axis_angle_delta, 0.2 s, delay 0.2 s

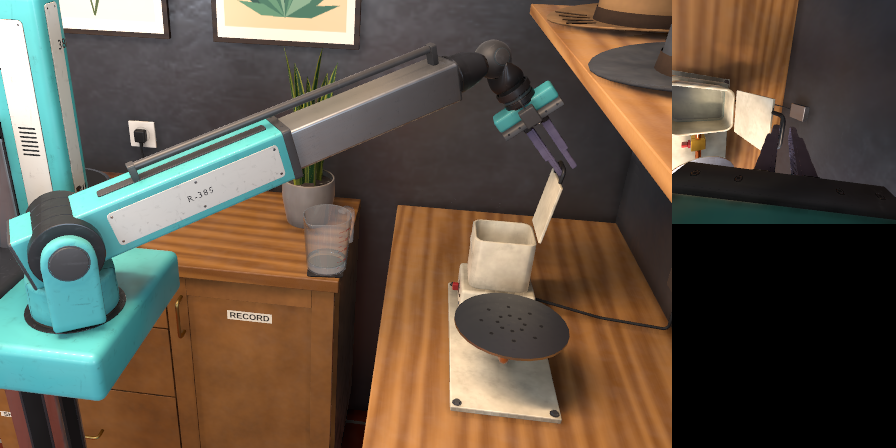R 898 448 365, 64 1 -77, 77 1 64, 18. Camera 603 -860 848, -12 89 -45, 99 14 3

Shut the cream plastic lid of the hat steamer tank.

position: 0.0 0.0 0.0; rotation: -0.33 -0.91 -0.27 0.3; gripper: 1.0
